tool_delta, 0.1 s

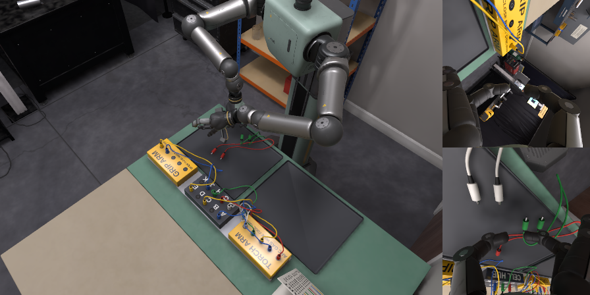R 57 1214 1003, 6 97 -25, 100 -7 -2, 22, tips 0 -21 129, 23 103 129, 0 19 131, -23 102 129. L -124 1095 911, -90 42 9, -42 -80 -43, 23, tips 0 21 129, 23 -100 131, 0 -19 131, -23 -102 129. Base. Camera 1271, -1 81 59, 100 1 0

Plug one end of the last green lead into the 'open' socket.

R485520509499499498500t500500500i500500500m500500500r500500499 L500500500500500500499t500500500i500497497m500499500r500500500 B500500500
